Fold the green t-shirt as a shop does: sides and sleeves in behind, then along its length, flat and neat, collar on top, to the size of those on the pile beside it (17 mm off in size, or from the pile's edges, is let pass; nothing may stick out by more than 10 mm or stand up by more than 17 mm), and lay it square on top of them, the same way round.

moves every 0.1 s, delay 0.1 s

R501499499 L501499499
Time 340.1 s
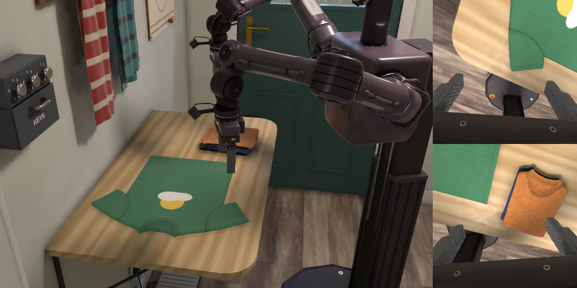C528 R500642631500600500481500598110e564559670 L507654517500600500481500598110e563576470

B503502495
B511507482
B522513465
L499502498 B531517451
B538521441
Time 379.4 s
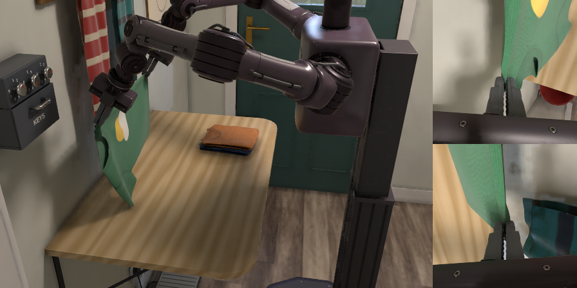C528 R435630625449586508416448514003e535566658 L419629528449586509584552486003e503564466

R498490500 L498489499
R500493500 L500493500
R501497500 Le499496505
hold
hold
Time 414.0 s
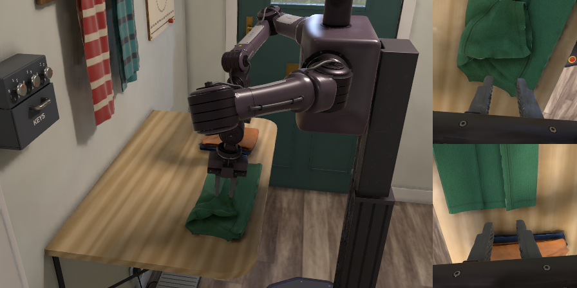C528 R514686615495600501401495516030e549592675 L503687524493600502600507496031e504588454

R504487502499500496500e498484498 L485486471498507495500
R504492501 L491492482499504497500
R502497500500500499503 L498497494
R501499501
L501500501500500500500
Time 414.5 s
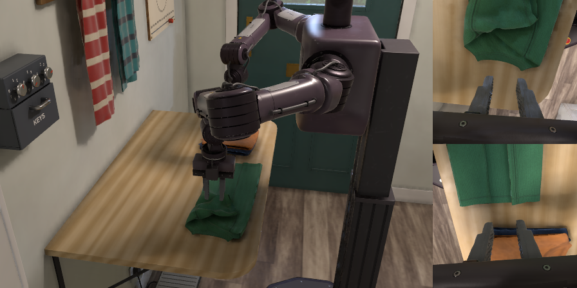C528 R515682615500600500401500516030e550588675 L498682514500600501599500487031e510586447

hold
R501499499500500500503
L501499499
hold
R501500500
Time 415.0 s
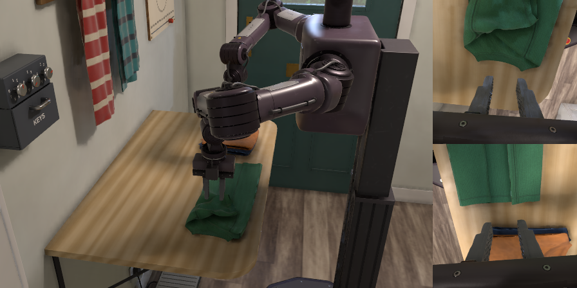C528 R515682615500600500401500516033e549588675 L498682514500600501599500487031e510586447

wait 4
L501500500
hold
hold
hold
R493510498 L495510514500501500500
R486520495 L490520528e474506534
R483524496 L489523531499502500500e474508537
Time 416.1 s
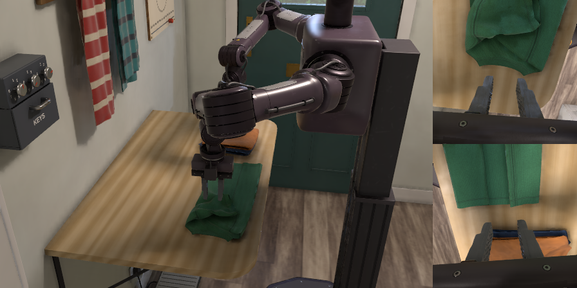C528 R512687614500600500401500516033e546590673 L496687520500600501599500486031e504587454

R485523497 L489521528e480511532
R489521496 L492520524e484511529
R491519496 L495519519501501501500
R493518497 L496518514
R496518498 L497518510
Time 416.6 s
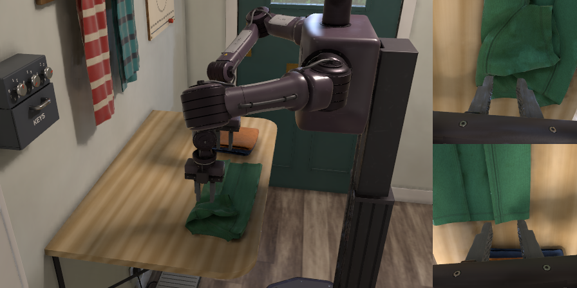C528 R505698613501600500401501516033e540594669 L491698532500600500599500484031e497592467

R497518499 L497518506500501500500
R498518500 L498518503
R499517500 L500517502
R499515500 L500515501
R500513500 L500513501
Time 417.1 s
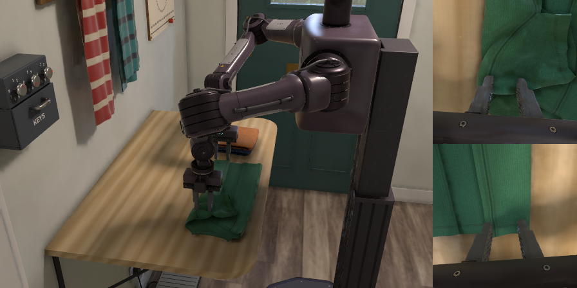C528 R503709613501600500401500516033e537601666 L489709535500600500599500483031e495599473

R500511500 L500511500
R501508500 L501509500
R501506499 L501506500
R501504499 L501504499
R501502500 L501503499
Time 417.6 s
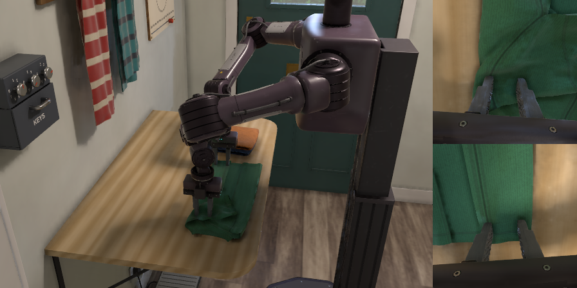C528 R503714612500600500401500516033e536603665 L489713535500600500599500483031e495602474

R501501500 Le499500502
Re497499498
hold
hold
L501502498
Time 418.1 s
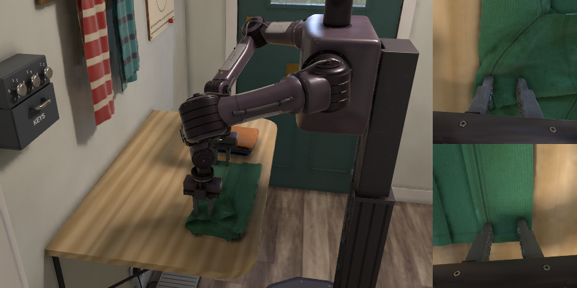C528 R503714613500600500401500516033e536602664 L489713535500600500599500483031e494602474

L501501496
L502501495
L502502495
L502502494
L502501494
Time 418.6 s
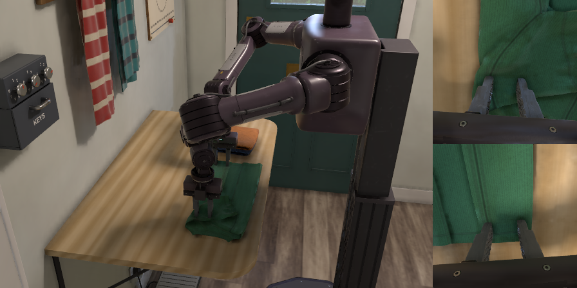C528 R503714613500600500401500516033e536602665 L489713534500600501599500483031e495601473

L502501494
L502502494
L502501494
L502501494
hold
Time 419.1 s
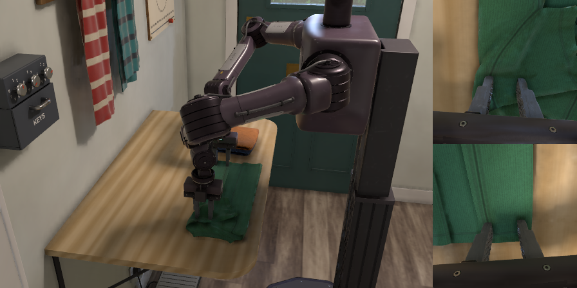C528 R503714613500600500401500516033e536602665 L490713532500600501599500483031e496601471

hold
hold
R501497500 L501497497
R501492500 L501493497
R501489499 L501489499
R501486499 L501487500
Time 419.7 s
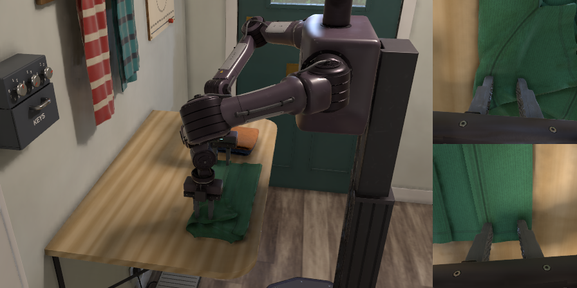C528 R503712613500600500401500516033e536601665 L490711531500600500599500483031e496600470

R502485500500502500500 L501485500500501500500e499489500
R504484500500504500500 L500483501500503500500
R506482500500506500500 L499482501500506500500
R509480501500509500500 L499481501500509500503
R511478500500511500500 L498479502500512500500
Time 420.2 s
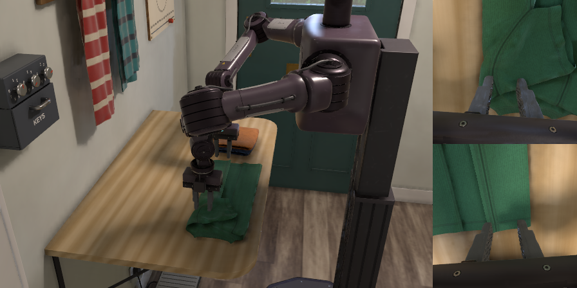C528 R505703613500600500403500524033e540597668 L489702532500600500597500476031e496593469

R513477500500513500500 L498477504500513500500
R515475501500516500500 L498476504500515500500
R515475501501516500500 L498477504500516500500
R510485500501510500500 L499485502500510500500
R504495500 L500495500
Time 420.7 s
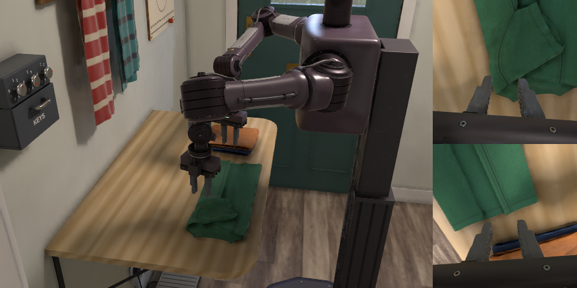C528 R512690613500600501412499548033e545594673 L488690534500600501588500452034e496587469

hold
hold
hold
hold
B500501497
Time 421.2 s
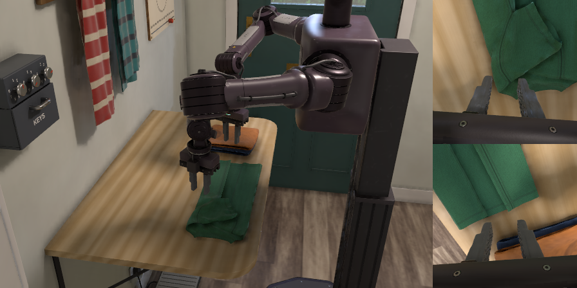C528 R512690614500600501413500549033e545594673 L487690534500600500587500451034e496587469

B500503490
B500507479
B500511467
B501515457
B501518448
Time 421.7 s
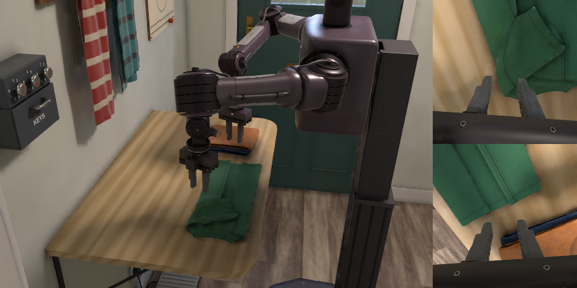C528 R517690616500600501417500556033e557594672 L486690539500600500583500444034e488587474

B501521440
B501523433
B502524429
B502525426
B502525424
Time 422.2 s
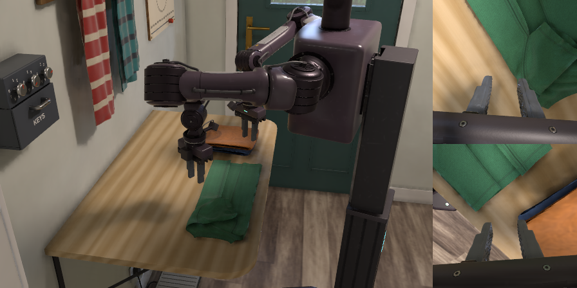C528 R532690621500600501434500575033e586594665 L483690554500600500567500425034e467587491

B502525424
B501525427
B501524430
B501522435
B501519442
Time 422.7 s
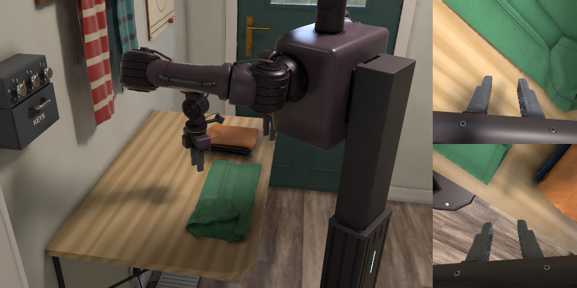C528 R550690622500600501458500591033e614594649 L484690571500600500543500410034e452587515

B501516450
B501514460
B501511470
B500506481
B500502492
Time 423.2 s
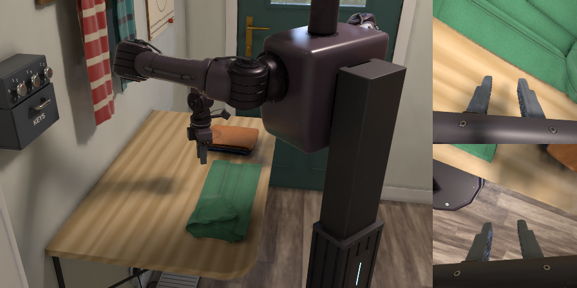C528 R560690620500600501472500596033e625594639 L487690580500600500528500404034e447587528

hold
hold
hold
hold
hold
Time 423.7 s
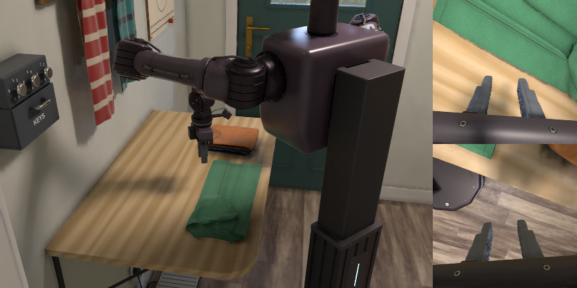C528 R561690620500600501473500596033e626594638 L487690581500600500527500404034e447587529

R493502496499503500500 L504502508499503500500
R485506494497507500500 L508505518497507500500
R483507494497508500500 L509507522497508500500
R483507494497508500500 L508507523497508500500
R483507493497508500500 L509507522497508500500
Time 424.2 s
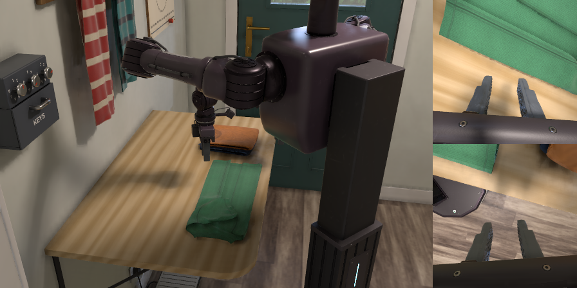C528 R554693618501600496484504599033e619596640 L490693591500600495516495401034e453588541

R483506492497508500500 L509506520497508500500
R484506492497508500500 L508506520497508500500
R484506493497507501503 L508506521497508500500
R483507493496507501500 L508507521497508500500
R482507493496508500500 L508507521498508500503
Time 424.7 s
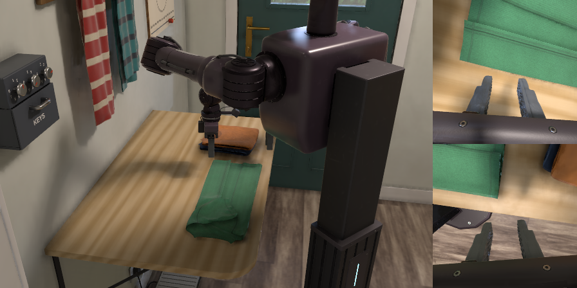C528 R544697614499599489499511599033e610601640 L495697603499599489500489401034e464591555

R483507493497508500500 L508506521498508500500
R483506493497508500500e484506499 L508506521497508500500
R483506493497508500500e484505499 L508506521497508500500
R485506493498507500500e485507498 L508506519498507500500
R491503495499504500500e492504499 L505503511499504500500
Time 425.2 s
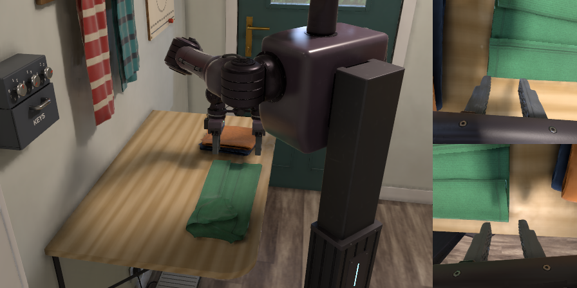C528 R535701611498599484515517598036e602604639 L499701616498599483485483403037e480595566

hold
hold
hold
hold
R500500499
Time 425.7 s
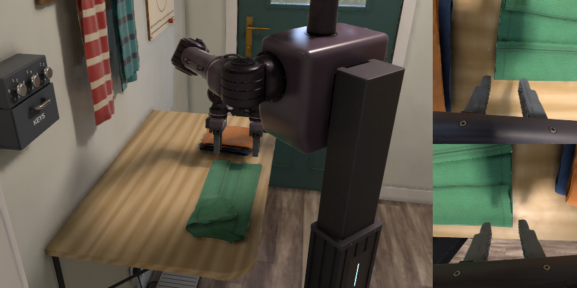C528 R534701610498599483515517597036e602604639 L499701617498599483484483403037e481596567

R500505499 L500504499500500500497
R501513498 L501512499501500500500
R501517498501500500497 L501517498
R500517498 L500517498501500500500
R500515498501500500500 L501515498
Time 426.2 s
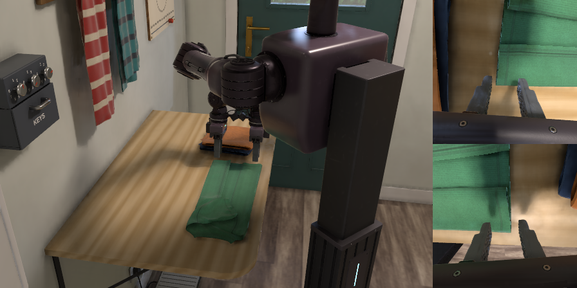C528 R534708610498599484516516597036e600608638 L499708617498599484484484403034e482600567

R501513498 L501512498501500500500
R501509499 L500509498
R500507499 L500507498
R500506499 L500506499500500500497
R500505498 L500505499500500500497
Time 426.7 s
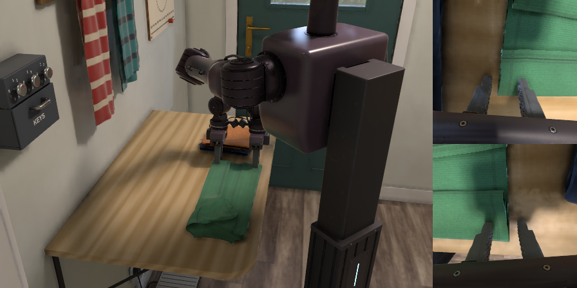C528 R534714610498599484516516598033e600611637 L500714617498599484485484402034e484604567

L500502498
R500502499 L500501498
hold
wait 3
R500502498499500500495 L499501497500500500497
R499502497499500500491 L499501496499500500493
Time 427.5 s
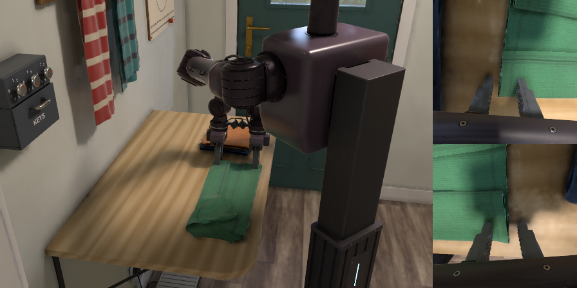C528 R535714610498599485516515598033e599611637 L500714617498599485484485402031e484604567

R499502496498500500500 L499501495498500501500
R499502495497500501487 L499501494497500501489
R499501494496500501500 L499501494496500500500
R500501493496500501495 L499500494496500500491
L499501494497500501500
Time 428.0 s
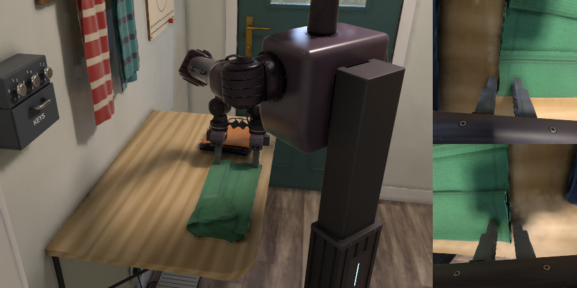C528 R534714609497598481516519597016e600612637 L500714616497598481485481403016e487605568

R500502494497500500496 L499501494497500501496
R500502493496500500500 L499501494
R499502494497500500495 L499501494498500500496
R499502492497499501500 L499501493497500501500
R500502494497500501500 L499501493497500501500
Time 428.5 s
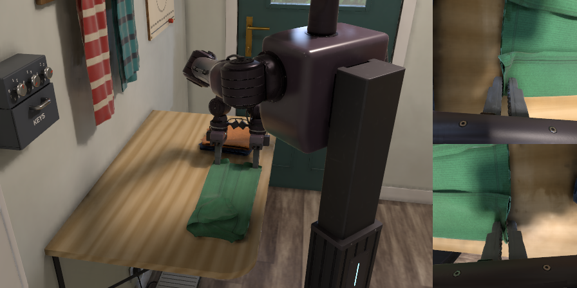C528 R534714608496597477515524596007e601612637 L499714615496597477485476404007e490606569

R500502496498500500495 L500501495498500500495
L499502495
R500503498
hold
hold
R500499497501500500500 L500498497501500500500
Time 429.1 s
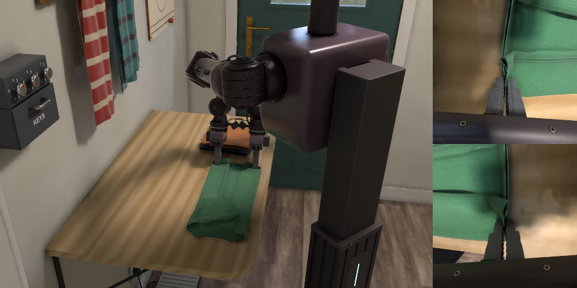C528 R534714607496597474515526595003e601613637 L499714613496597474485474405003e491606569

R500495497502500499500 L499495496502500500500
R500491497502500499500e496493501 L498492496502500500500e490490498
R499488497502500500500 L499488496502500499500
R500487497503500500500 L500486496502500499500
R500486497503500499500 L500486496503500500500
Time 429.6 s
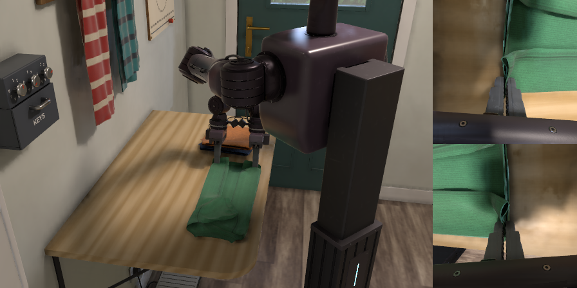C528 R534710606496597478515523596003e601610638 L499710613497597478485477404003e484601567

R499485496503500499500 L500486495503500500500
R499485495503500499500 L499484495503500499500
R499484495504500499500 L498483495504500499500
R499482495505500499500 L498482495505500499500
R498480495505500499500 L499481495505500499500
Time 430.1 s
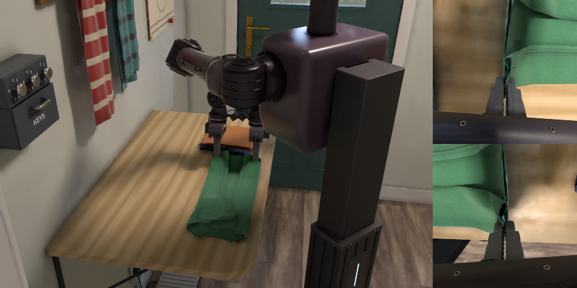C528 R534703604497599483515517597003e600607638 L498703611497599483484483403003e476595564

R498480495505500499500e490487501 L499480494505500499500
R499479495506500499500e487481501 L499478494505500499500
R499477494506500499500e484475500 L498478494506500499500
R498476493506500499500e480473498 L498476494507500498500
R498477493507500498500 L498477493506500498500
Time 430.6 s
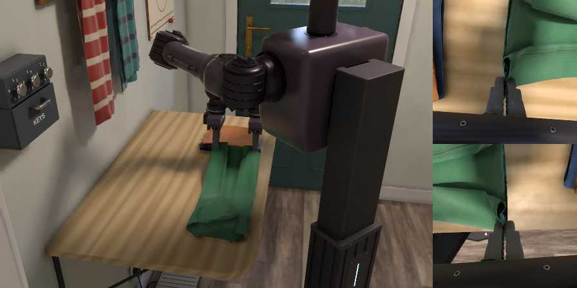C528 R533690602499600495516505599003e592594639 L498690608499600496484495401003e463585553

R499486496e487484497 L499486495503500499500
L500495498501500500500
R501500500
hold
hold
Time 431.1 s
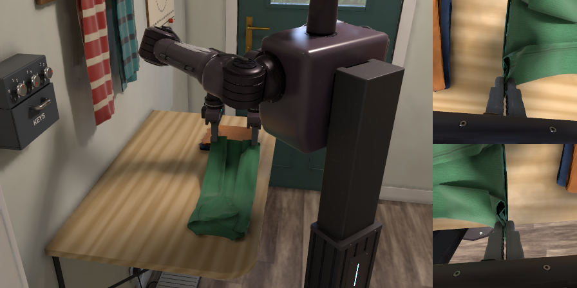C528 R532685601500600500516500599003e589590638 L497685607500600500484500401003e461583551

hold
hold
L500499498
hold
hold
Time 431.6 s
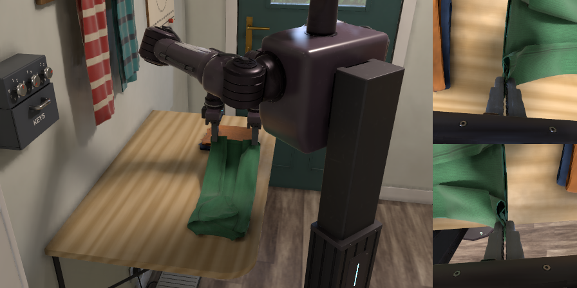C528 R532685601500600500516500599003e589590638 L497685607500600500484500401003e461583551

hold
B495505500
B486514500
L500499496 B477523500
B469530500
B463537500
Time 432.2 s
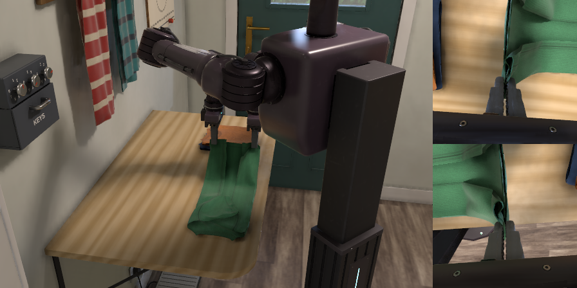C528 R531685591500600499516501599003e587590625 L496685597500600499484499401003e458583537

L500499497501500500500 B459541500
L500500500 B458543500
B458542500
B461539500
B466534500
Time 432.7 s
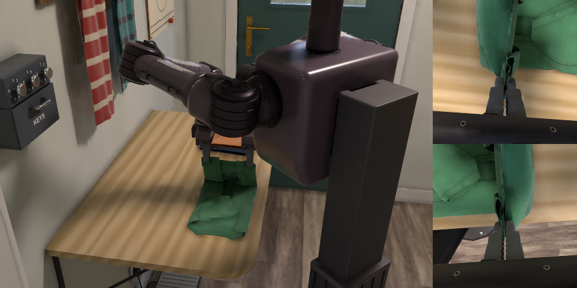C528 R525685561500600500516500599003e582590599 L490685567500600500484500401003e454583511

B473528500
B481520500
B490510500
hold
hold
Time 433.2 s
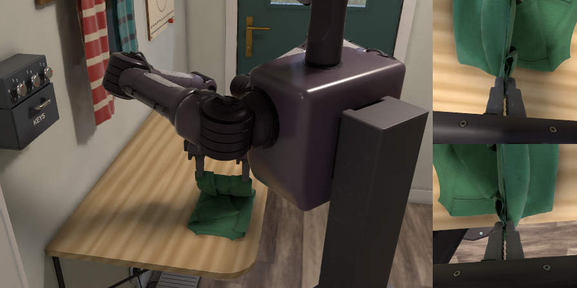C528 R522685542500600500516500599003e579590580 L487685548500600501484501401003e451584493

hold
hold
hold
hold
hold
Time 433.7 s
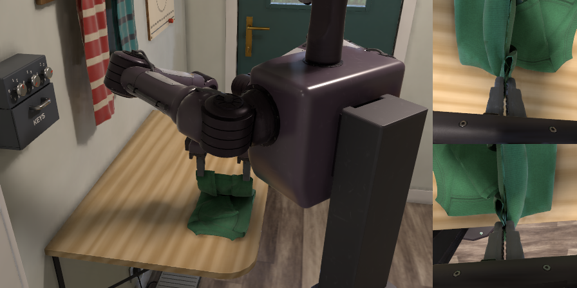C528 R522685543500600500516500599003e579590580 L487685549500600500484500401003e451583493

hold
hold
hold
hold
R499503492502500500500e489495497 L499503492502500500500
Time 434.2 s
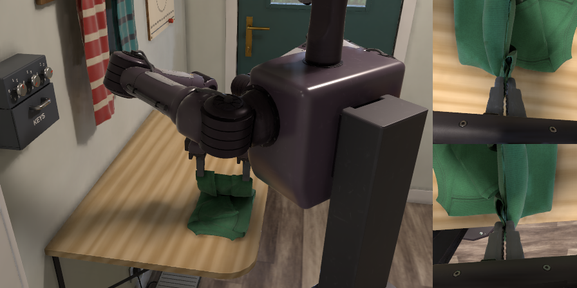C528 R522685543500600500516500599003e579590580 L487685549500600500484500401003e451583493

R498508486504500500500e479492494 L498508486504500499500
R497510483505500499500 L497510484505500499500
R497509484505500499500 L497510484504500499500
R498509485504500499500 L498509486504500499500
R498510486504500500500 L500509487504500499500
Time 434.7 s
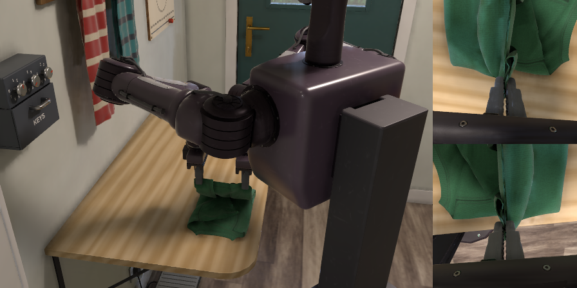C528 R521690536501600507516493598003e567590576 L486690542501600507484507402003e444586485

R499509487504500500500 L499509487504500500500
R499509487504500499500e477500488 L499510487504500500500
R498509488504500499500e475495486 L499509488504500499500
R498509488504500500500e477498487 L498509488504500499500
R499509487504500500500 L499509488504500499500
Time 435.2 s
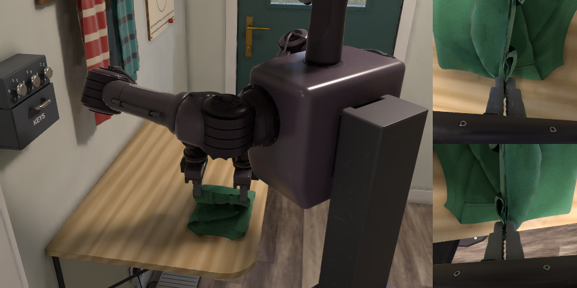C528 R520695529502599514516486598003e555591569 L485695536502599514484515402003e440590478

R500509488504500499500 L500509489504500499500
R500509489503500499500 L499510489503500500500
R499509489503500500500 L499510489503500500500
R499510489504500500500 L500509490504500500500
R500510489504500499500 L500509490504500499500
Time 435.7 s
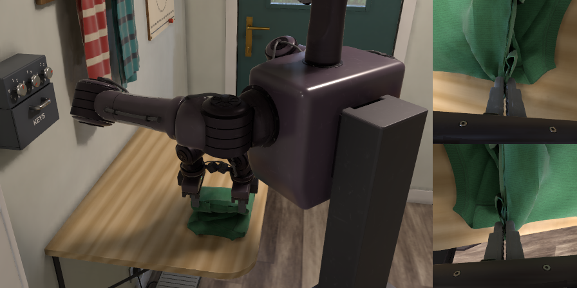C528 R519701523503598521516479597003e546596561 L484701530503598521485521403003e436593470

R500509490503499499500 L500508490503500499500
R499508491503499500500 L500508491503500500500
R500507493503500500500 L500508493503500500500
R501507494503500500500 L500507494503500499500
R501506494502500500500 L500506494e497509488
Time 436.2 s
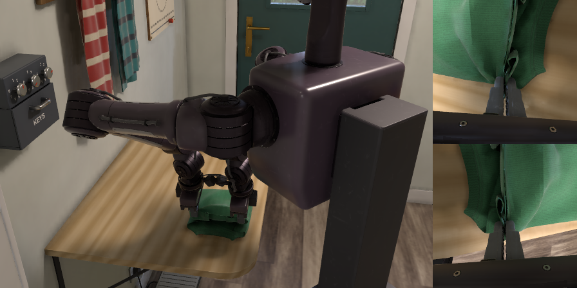C528 R518706518504596527515473595003e540601554 L483706525504596527485527405003e434597464

R500506495502500500500 L500505495502500500500e499513488
R501505496502500500500 L501505496502500500500
R501504496502500500500 L501505497502500500500
R501504497 L501504497
R501504498501500500500e500509497 L501503498501500500500
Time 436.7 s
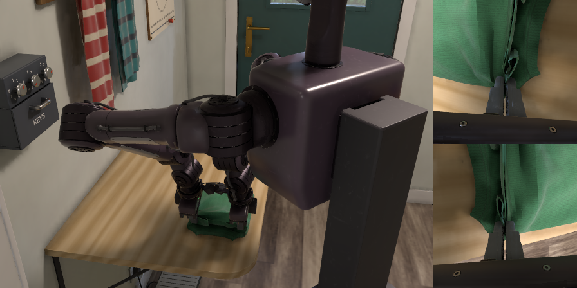C528 R518709515505595530515470594003e538603551 L483709523505595530485530406003e434601459

hold
hold
L501500499
R502500499
hold
hold
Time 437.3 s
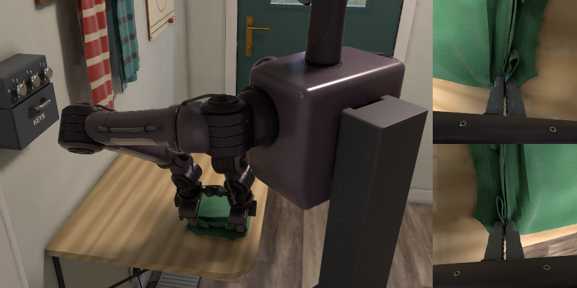C528 R518710515505595530515469594003e538605550 L483710522505595530485531406003e433601459

R502500500 L502499500
L502499501
L502500501
R502499500
hold
hold
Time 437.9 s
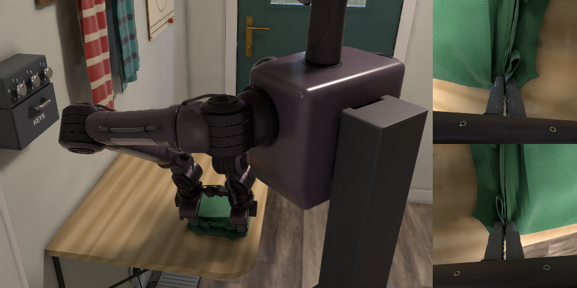C528 R518710515504595530515469594003e538605551 L483710523505595530485531406003e434601459

R501500502498500500500 L502499501499500500500
R501500503497500500514 L502499503497500501515
R501499503498500501509 L501499503497500501509
R501499501
hold
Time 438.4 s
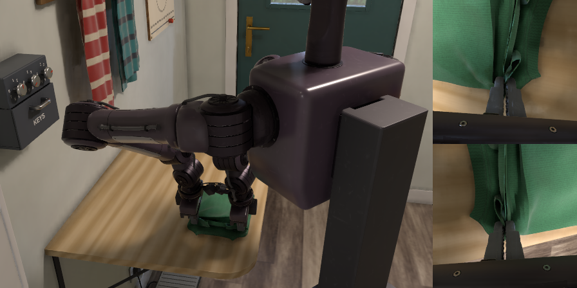C528 R518710516504596527515473595015e540605553 L483710524504596527485527405003e434601462

hold
hold
hold
hold
hold
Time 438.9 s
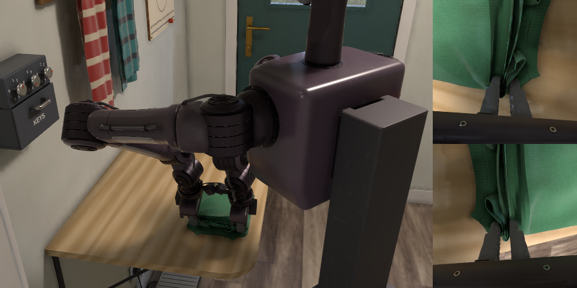C528 R518710516504596527515472595012e540605553 L483710523504596527485527405012e434601462

hold
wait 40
R501500499500500500512 L501499499500500500512
R501499498498500500500 L501499498499500500500
R501498497497500500524 L501498496497500501524
R501498496497500501500 L501498495496500501500
